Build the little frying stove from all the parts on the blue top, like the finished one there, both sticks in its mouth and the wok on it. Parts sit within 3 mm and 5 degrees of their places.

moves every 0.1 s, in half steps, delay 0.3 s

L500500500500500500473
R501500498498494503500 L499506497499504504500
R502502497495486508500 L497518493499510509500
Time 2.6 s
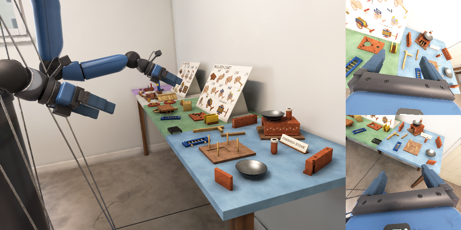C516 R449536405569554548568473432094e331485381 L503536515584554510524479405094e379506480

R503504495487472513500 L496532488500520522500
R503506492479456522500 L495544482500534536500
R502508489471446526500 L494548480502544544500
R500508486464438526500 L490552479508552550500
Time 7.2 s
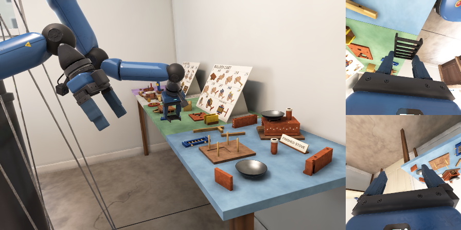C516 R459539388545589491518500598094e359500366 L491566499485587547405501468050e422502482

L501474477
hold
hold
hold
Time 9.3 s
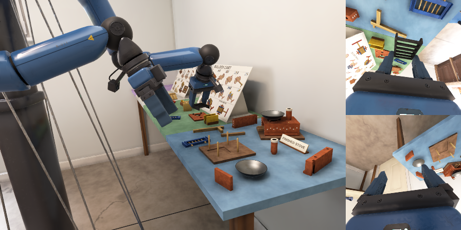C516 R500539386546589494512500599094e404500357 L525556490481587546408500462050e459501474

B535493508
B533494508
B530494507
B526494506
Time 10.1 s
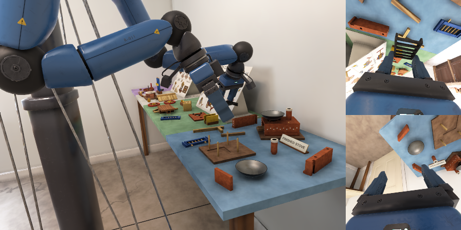C516 R532539386546589496507500600094e435500353 L552557491479587545410500457050e486501472

B504499501
hold
hold
hold
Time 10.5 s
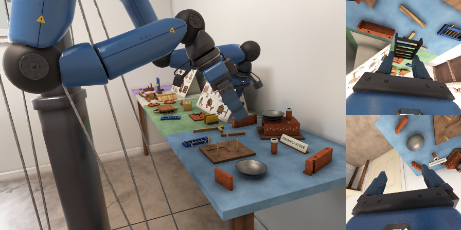C516 R538539386546589497506500600094e440500353 L556557491478587545410500457050e489501472

hold
hold
L494502485500508500500
L487506468500520500500
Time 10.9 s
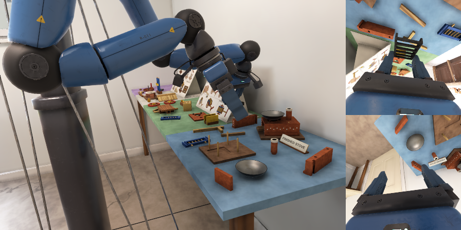C516 R537539386546589497506500600094e440500353 L556556491479587545410500457050e489501472

L480510449500542500500
L474512434500564500500
L474512428500578500500
L477512431500582500500
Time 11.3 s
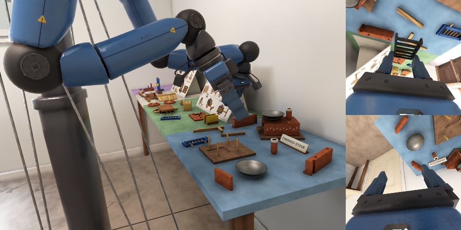C516 R538539386546589497506500600094e440500353 L555558487484587547406500467050e483503471

L478512432500584500500
L481512432498584499500
L481514429497584500500
L478514427499584502500
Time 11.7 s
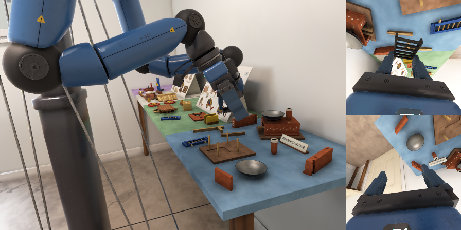C516 R537539386546589497506500600094e440500353 L549560471513586549403500525050e466506472

L475516424500582500500
L473522423498576499500
L476532435498558499500
L483540452499536502500
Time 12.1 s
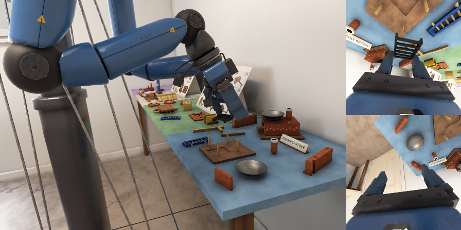C516 R537539386546589497506500600094e440500353 L545563456539587531438500578050e452506479

L491536474499518502500
L498526490
L500514500
hold
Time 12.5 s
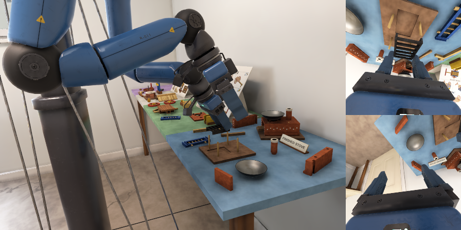C516 R537539386546589497506500600094e440500353 L540570443548587515471500596050e450506482

hold
hold
hold
L501508498
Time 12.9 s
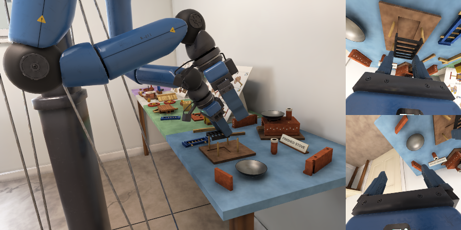C516 R537539386546589497506500600094e440500353 L540573443548587514472500596050e450506482

L501518496
L501530496
L500540500
L499534502
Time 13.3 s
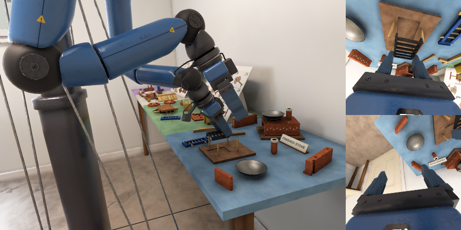C516 R537539386546589497506500600094e440500353 L540574442548587514472500596050e450506482

L500522500
hold
L500502500
hold
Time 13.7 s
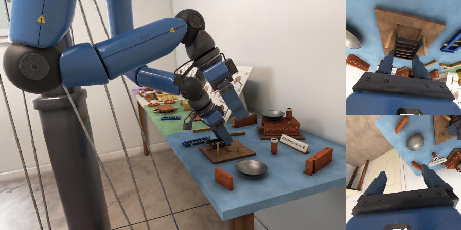C516 R537539386546589497506500600094e440500353 L540582442548587514472500596050e452506480

hold
hold
L498506499
L498512499500500503500
L500518500
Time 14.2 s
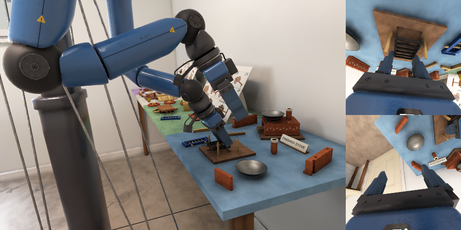C516 R537539386546589497506500600094e440500353 L540583442548587514472500596050e452506480

L500520500
L500518500
L498512499
hold
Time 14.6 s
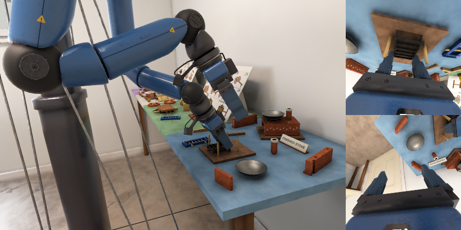C516 R537539386546589497506500600094e440500353 L540586442547587514472500596050e454506479

hold
L500500500
hold
L500500500500500500510
L500500500500500500506
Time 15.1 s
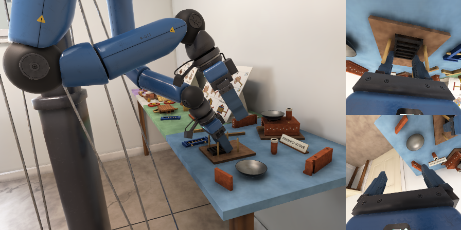C516 R537539386546589497506500600094e440500353 L540588442547587514472500596050e454506479

hold
hold
hold
hold
L498498499
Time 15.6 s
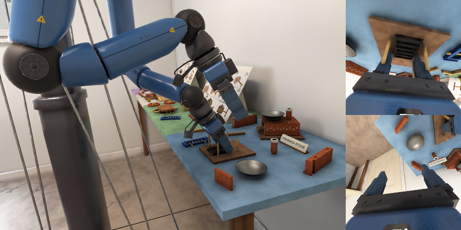C516 R537539386546589497506500600094e440500353 L540588442547587514472500596056e454506479

L493488499
L487474500
L484462516499502502500
L485456537499506502474
L489452566499512504500
L494452591499516507500
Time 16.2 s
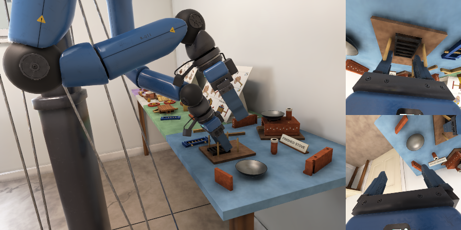C516 R537539386546589497506500600094e440500353 L539584442547587514472500596056e451506481

L499458607499518507500
L505468609500518506500
L511486598500516506500
L516506581502512504500
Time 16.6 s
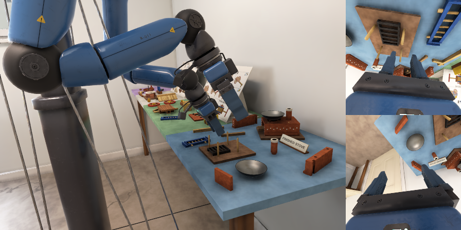C516 R537539386546589497506500600094e440500353 L536574458544589508482500598030e437504483

L522532555500508503500
L524546531500504503500
L520540514
L513524503
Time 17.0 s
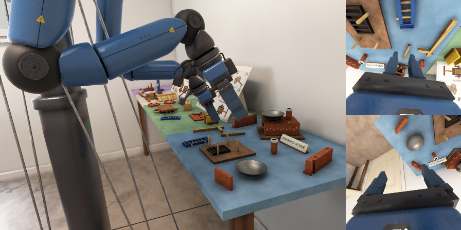C516 R537539386546589497506500600094e440500353 L539573478541591503493500600030e437504474

L503512500
hold
hold
hold
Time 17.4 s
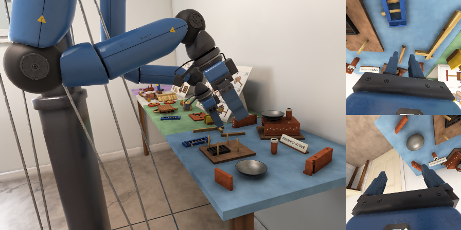C516 R537539386546589497506500600094e440500353 L543580480540592502494500600030e442505474

hold
L508508499
L513518497500498500500
L517530499
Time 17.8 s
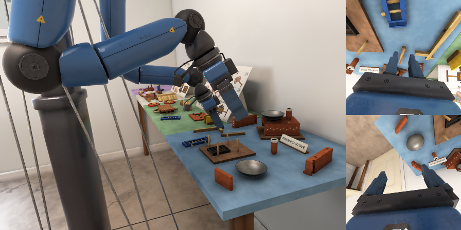C516 R537539386546589497506500600094e440500353 L542580480540591502494500600030e442505474

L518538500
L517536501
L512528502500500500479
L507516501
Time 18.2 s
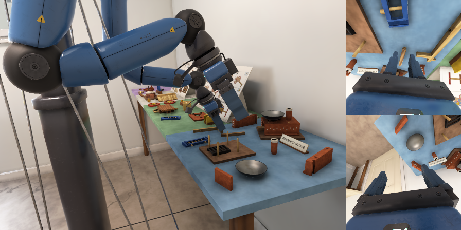C516 R537539386546589497506500600094e440500353 L545585480540591503493500600030e447506474

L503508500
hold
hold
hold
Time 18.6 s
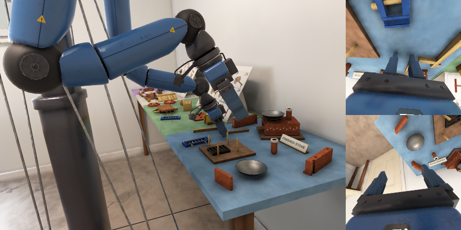C516 R537539386546589497506500600094e440500353 L548591480540591503493500600030e450506475

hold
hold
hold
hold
